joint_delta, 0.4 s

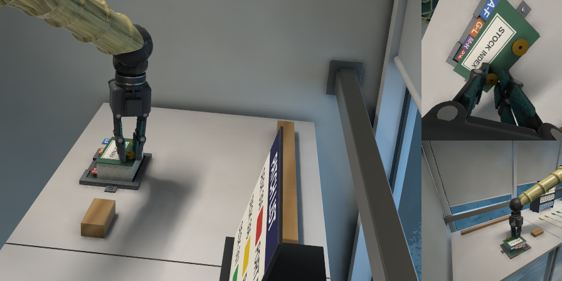R joints 142 36 43 126 -61 -62 140, 572 -138 73, 0 -1 -100, 97 26 0, 21. Torso joints 447. Base. Camera 699 -1526 698, 3 92 -39, 100 -1 6

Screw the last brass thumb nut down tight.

R511490487501505511576490 B500500500
